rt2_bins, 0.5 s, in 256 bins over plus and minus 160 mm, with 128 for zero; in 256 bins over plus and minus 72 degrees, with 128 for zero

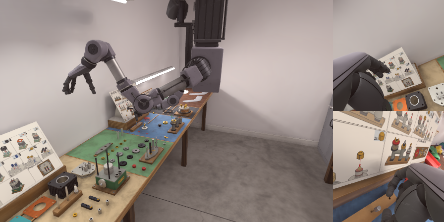R 558 -357 900, 0 0 -100, 25 -97 0, 11, tips 16 28 108, 23 65 109, 5 44 74, -11 40 66, -27 38 60. L 593 424 1370, 0 0 -100, -100 0 0, 96, tips 15 12 123, 26 -105 124, 5 -106 125, -16 -106 122, -40 -102 103. Base. Camera 76 1305 1618, 12 -93 -35, -99 -13 0

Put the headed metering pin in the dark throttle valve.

0 128 126 112 128 128 129 224 128 128 128 128 128 128 128 128 128 128 128 128 128 128 128 128 128 128 128 128 128 0 128 128 128 128 128 128 128 128 128 128 128 128 128 128 128 128 128 128
